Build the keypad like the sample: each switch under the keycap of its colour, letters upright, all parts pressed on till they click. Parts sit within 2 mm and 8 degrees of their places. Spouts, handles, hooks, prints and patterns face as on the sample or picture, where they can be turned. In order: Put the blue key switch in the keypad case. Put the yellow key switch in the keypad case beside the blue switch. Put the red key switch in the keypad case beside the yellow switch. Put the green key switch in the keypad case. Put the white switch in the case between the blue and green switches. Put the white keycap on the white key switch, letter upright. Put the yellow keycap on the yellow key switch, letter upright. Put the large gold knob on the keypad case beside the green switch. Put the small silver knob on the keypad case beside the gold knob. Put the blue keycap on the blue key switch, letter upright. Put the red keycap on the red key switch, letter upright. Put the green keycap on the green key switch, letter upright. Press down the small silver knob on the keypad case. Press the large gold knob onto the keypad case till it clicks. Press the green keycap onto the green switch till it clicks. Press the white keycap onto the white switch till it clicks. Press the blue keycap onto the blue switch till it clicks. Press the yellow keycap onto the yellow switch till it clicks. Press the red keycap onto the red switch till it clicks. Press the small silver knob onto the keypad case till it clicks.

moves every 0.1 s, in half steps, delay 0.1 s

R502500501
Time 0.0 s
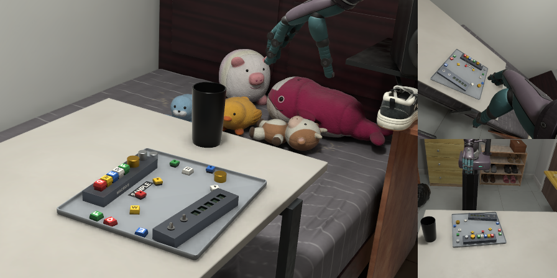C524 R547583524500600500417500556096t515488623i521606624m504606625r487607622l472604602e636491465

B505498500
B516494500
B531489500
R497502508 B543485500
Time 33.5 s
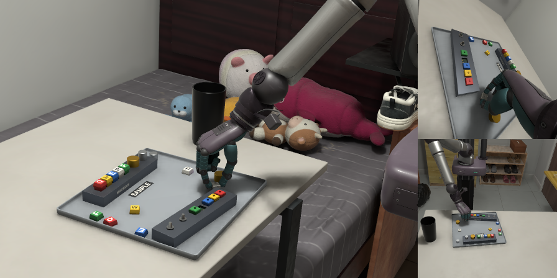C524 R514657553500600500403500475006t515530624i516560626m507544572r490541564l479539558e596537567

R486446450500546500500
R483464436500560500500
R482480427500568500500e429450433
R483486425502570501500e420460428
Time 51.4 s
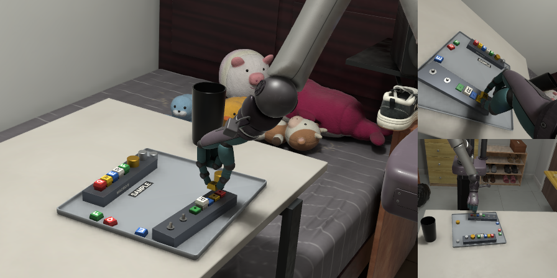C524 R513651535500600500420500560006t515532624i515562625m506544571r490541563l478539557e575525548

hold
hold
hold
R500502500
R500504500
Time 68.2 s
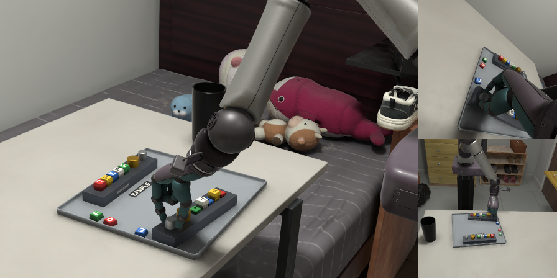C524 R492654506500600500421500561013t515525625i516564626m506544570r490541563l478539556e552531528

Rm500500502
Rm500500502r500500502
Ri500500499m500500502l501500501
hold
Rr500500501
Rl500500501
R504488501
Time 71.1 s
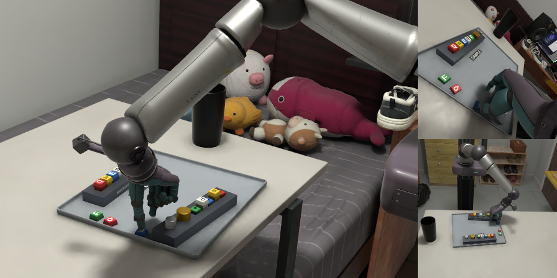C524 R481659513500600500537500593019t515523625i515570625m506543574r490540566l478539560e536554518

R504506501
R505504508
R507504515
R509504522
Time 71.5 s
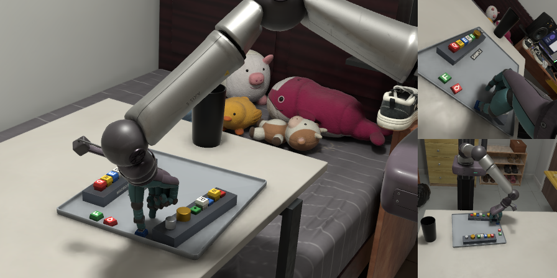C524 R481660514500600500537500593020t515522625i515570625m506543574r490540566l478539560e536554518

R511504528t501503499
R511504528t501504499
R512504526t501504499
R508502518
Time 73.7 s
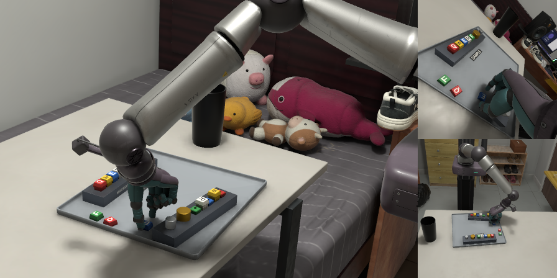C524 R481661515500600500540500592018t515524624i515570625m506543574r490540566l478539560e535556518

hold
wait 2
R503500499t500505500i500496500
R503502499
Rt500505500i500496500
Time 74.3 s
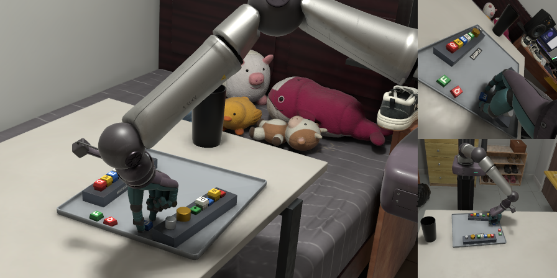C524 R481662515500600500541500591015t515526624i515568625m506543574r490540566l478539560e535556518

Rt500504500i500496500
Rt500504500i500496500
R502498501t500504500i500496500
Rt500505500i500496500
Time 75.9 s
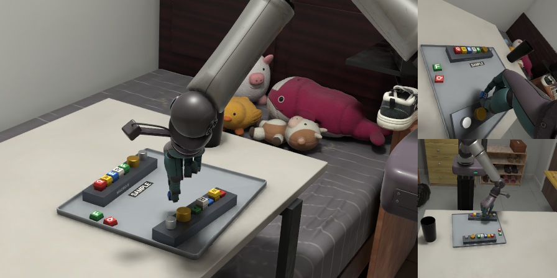C524 R494649523500600500478500598006t515533625i515563625m507544571r490540563l479539557e552531528

R566482530500422500500
R564488530500424500500
R559498526500430500500
R542516518498448499500
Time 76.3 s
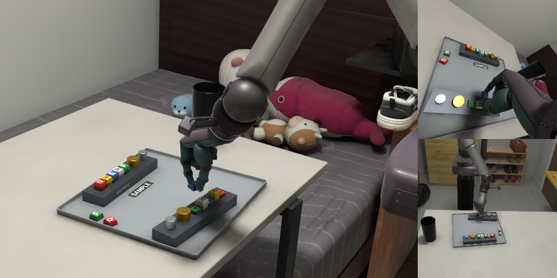C524 R506646529500600501433500574006t515533625i515563625m507544571r490540563l479539557e568519535

R526530510
R511528504499488502500
hold
hold
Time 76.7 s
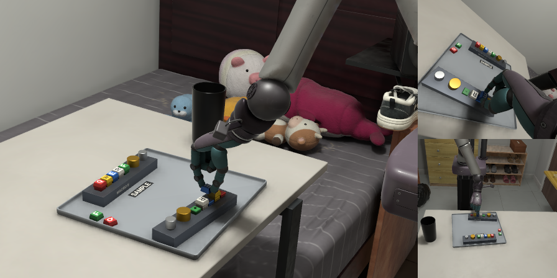C524 R510650530500600500421500561006t515533625i515563625m507544571r490540563l479539557e570522540

R503500499
hold
hold
R504502500
R504504500
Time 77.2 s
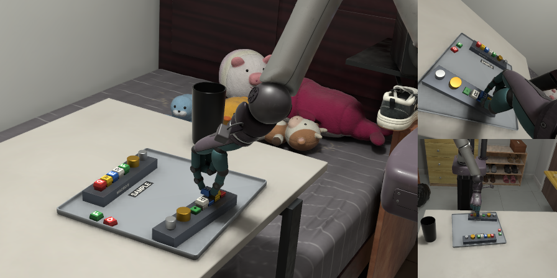C524 R510650530500600500421500561006t515533625i515563625m507544571r490540563l479539557e569522540

R506510500
R504516500
R504516500e493520514
R503516499e493518514
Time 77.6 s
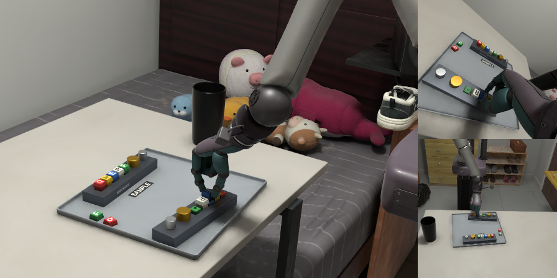C524 R510652530500600500421500561006t515533625i515563625m507544571r490540563l479539557e568524542

Re497512509
R502504501
hold
hold
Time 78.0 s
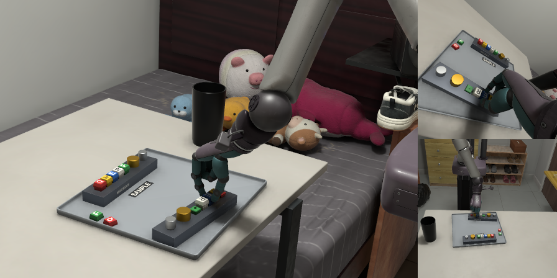C524 R510654530499600500421499561006t515533625i515563625m507544571r490540563l479539557e568526543

Rt500501500i500499500
Rt500501500i500500501
Rt500498500i500502500
Rt500496500i500504500
Rt500491500i500508500m500500501r500500501l500500501
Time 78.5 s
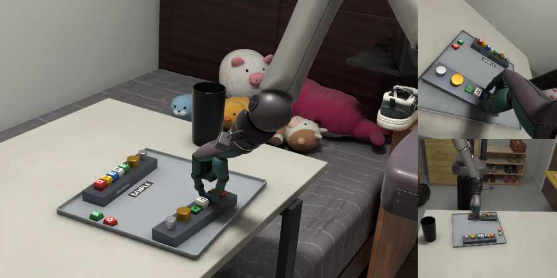C524 R510654530499600500421500561007t515531625i515564625m507544571r490540563l479539557e568526543

Ri500505500m500500502r500500502l500500502
Rt500496500r500500502
Rm500500502
Rr500500501
hold
R503490499l500500501
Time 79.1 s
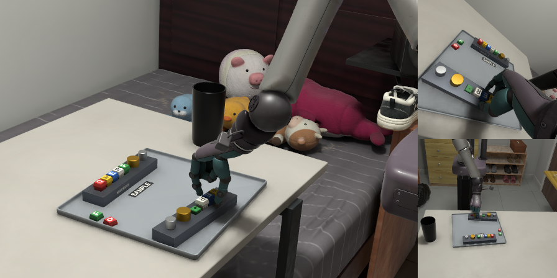C524 R510654530500600500421500561018t515524625i515570625m507543574r490540565l478539559e568526543

R500472500
R491462497500512500500
R474460495500532500500
R457472490500552500500l501500500
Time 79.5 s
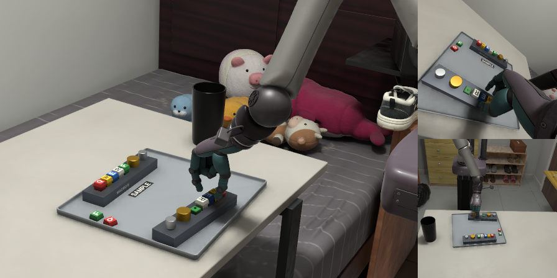C524 R510651530499600500422499562018t515524625i515570625m507543574r490540566l478539560e569523541

R445488488500566500500e442520460
R440504484498574499500
R438512484499578497500
R438514484499578497500
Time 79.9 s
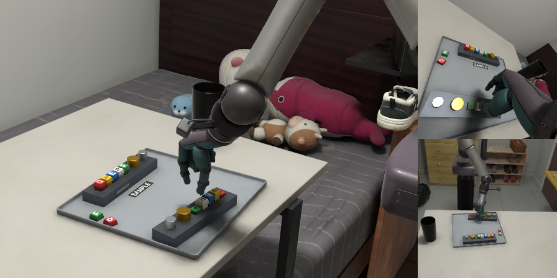C524 R500648528499600500452500588018t515524625i515570625m507543574r490540566l479539560e558526532

R439514482501578498500
R439514482500578500500
R438514484500578500500
R438512484500578500500
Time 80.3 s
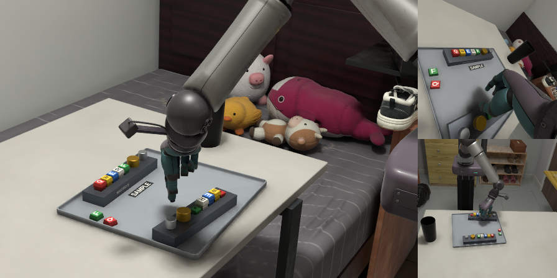C524 R488651525500600500496500600018t515524625i515570625m507543574r490540566l479539560e546538527

R437512485500578500500
R437512485500578500500
R437512485500578500500
R441512487500574500500
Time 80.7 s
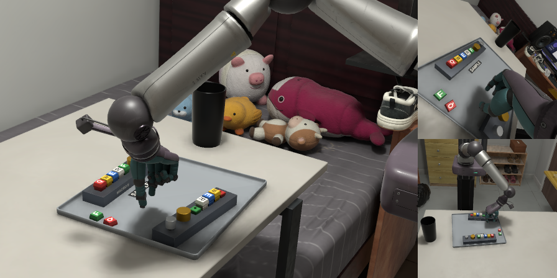C524 R477653523500600500541500591018t515524625i515570625m507543574r490540566l479539560e536554520

R445512488500566500500
R459514491500552500500
R474522495499534502500
R488522498499518502500
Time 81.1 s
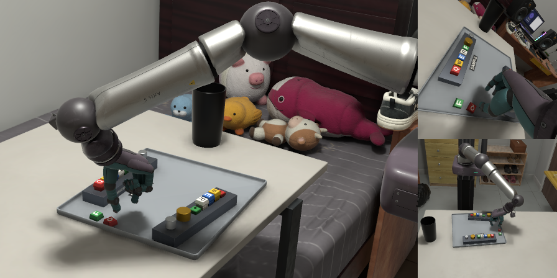C524 R468656520501600500571500570018t515524625i515570625m507543574r490540566l479539560e531571511

hold
hold
hold
hold
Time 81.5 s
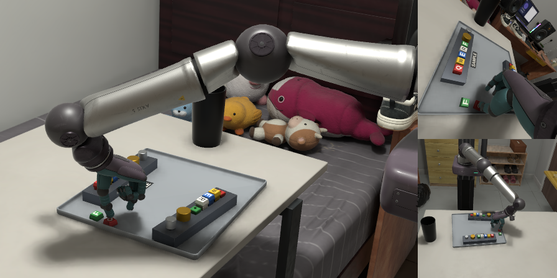C524 R467659520500600500575500566018t515524625i515570625m507543574r490540566l479539560e530575509

R504504501
R504508501
R504510501
hold
R511504506
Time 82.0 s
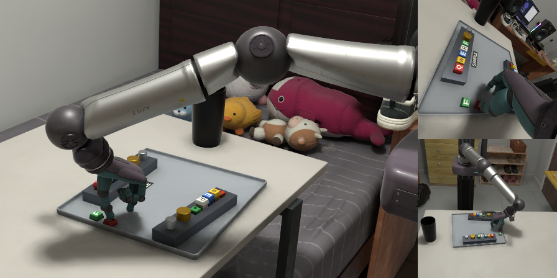C524 R467660520500600500575500566018t515524625i515570625m507543574r490540566l479539560e530575509

R517504511
R524504515
R530504517
R530504517t501502499
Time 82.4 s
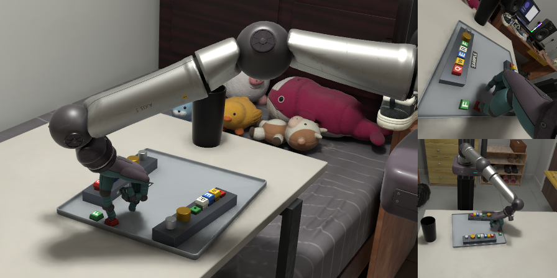C524 R469660522499600499575501567020t515522625i515570625m507543574r490540566l479539560e531573512

R528504517
R521502512t501502499
Rt500502500
R508498503
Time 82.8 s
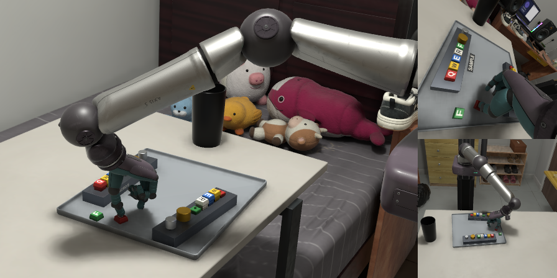C524 R473660524499600499575501567018t515524624i515570625m507543574r490540566l479539560e532569517

R503494499
R496490492
R490490488
R483492481t500499500
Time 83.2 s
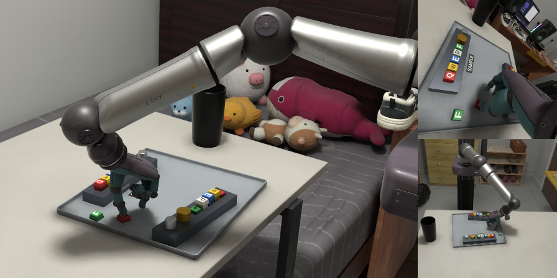C524 R472659524500600499575500567017t515525624i515570625m507543574r490540566l479539560e532569516

R480496480
R485496484
hold
R501498498
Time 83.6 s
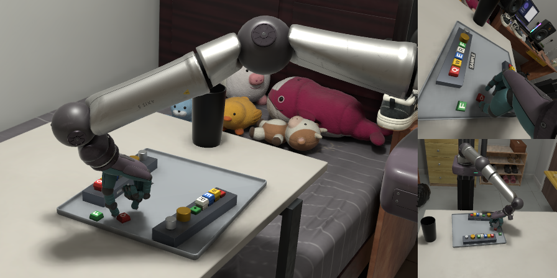C524 R469659521500600500575500567018t515524624i515570625m507543574r490540566l479539560e531572512

hold
hold
R501510503502506501500
R503520503502508501500
R503520503500508500500
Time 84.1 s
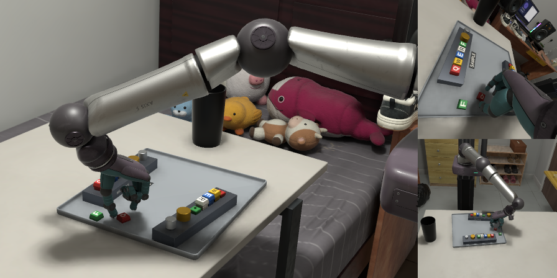C524 R469659521500600500576500565018t515524624i515570625m507543574r490540566l479539560e530574511

hold
hold
R504500501
hold
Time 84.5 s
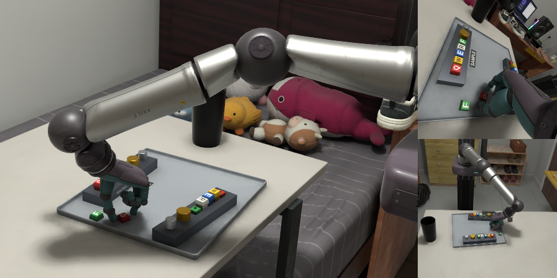C524 R469662521500600500577500563018t515524624i515570625m507543574r490540566l479539560e530576510

hold
R504500501t500504500i500495500
R504502501
Ri500495500
Rt500503500i500495500
Rt499503500i500495500
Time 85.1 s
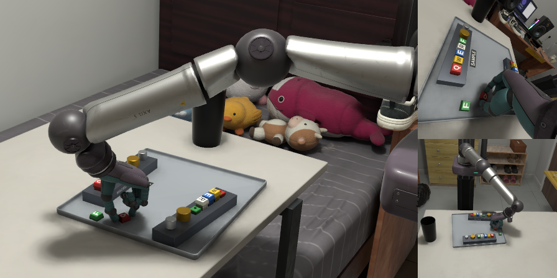C524 R469662521500600500577500563012t515528624i515565626m507543574r490540566l479539560e530577510

Rt499503500i500494500
Rt500503501i501494500
R503496499t500503500i501493499
R504482500500498500500t501501500i501495499
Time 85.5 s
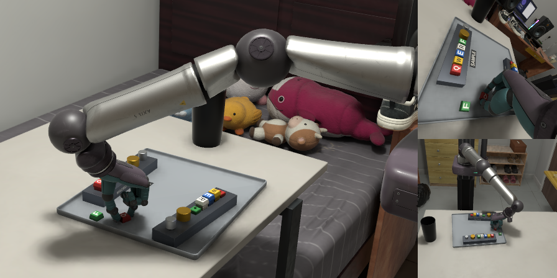C524 R469662521500600500577500563007t515530625i515561626m507543574r490540566l479539560e530577510

R508466501500494500500t500502499m500500499r500500499l500500499
R524458509499478502500m500500498r500500498l500500498
R541460515499460502500t500504499i500497499m500500497r500500497l500500498
R558470521500442500500l500500498
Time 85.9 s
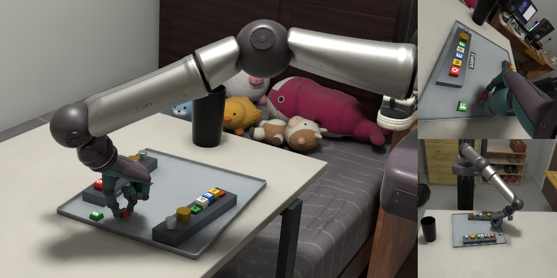C524 R470657522500600500573500569007t515530625i516560626m507544572r490540564l479539558e532566516

R568478523500432500500
R574482525500426500500
R576482526500424500500
R578482526500422500500
